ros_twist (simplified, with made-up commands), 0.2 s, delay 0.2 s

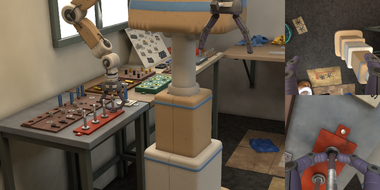R -20 -382 8, 0 0 -100, -48 88 0, 15, tips 0 -17 130, 0 15 131. L 294 285 415, 0 0 -100, 0 -100 0, 126, tips 0 75 146, 0 -74 147. Base. Camera 1383 713 641, -79 -53 -30, -54 84 -3

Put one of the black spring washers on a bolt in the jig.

right_twist: {linear: {x: 0.000, y: 0.000, z: 0.000}, angular: {x: 0.00, y: 0.00, z: 0.00}}
right_gripper: {position: 0.015}
right_thumb: {thumb_x: 0.000, thumb_y: -0.023, thumb_z: 0.006}
right_index: {index_x: 0.000, index_y: 0.026, index_z: 0.011}
left_twist: {linear: {x: 0.000, y: 0.000, z: 0.000}, angular: {x: 0.00, y: 0.00, z: 0.00}}
left_gripper: {position: 0.126}
left_thumb: {thumb_x: 0.000, thumb_y: 0.000, thumb_z: 0.000}
left_index: {index_x: 0.000, index_y: 0.000, index_z: 0.000}
cmd_vel: {linear: {x: 0.000, y: 0.000}, angular: {z: 0.00}}
